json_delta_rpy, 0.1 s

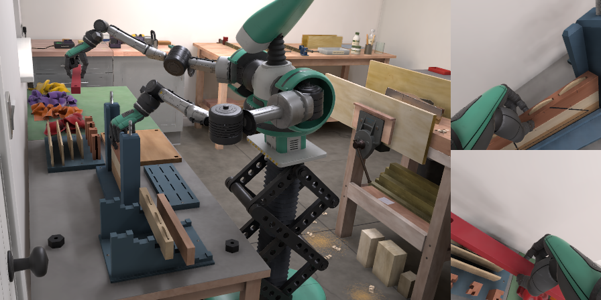R 663 -533 305, 0 1 -100, 99 -12 0, 15, tips 14 26 124, 15 66 125, 7 45 63, -10 43 56, -22 42 51. L 568 -47 175, 7 -3 -100, -100 -2 -7, 6, tips 15 -32 124, 16 -61 125, 7 -45 63, -10 -43 56, -22 -41 51. Base. Camera 794 1398 737, -36 -86 -36, -93 36 6

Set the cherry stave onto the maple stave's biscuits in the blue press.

{"right": {"grip": 0.00}, "left": {"position": {"x": 0.0, "y": -0.1, "z": 1.8}, "thumb": {"thumb_x": -0.5, "thumb_y": 6.3, "thumb_z": 1.6}, "index": {"index_x": -1.0, "index_y": -6.2, "index_z": 1.6}}}
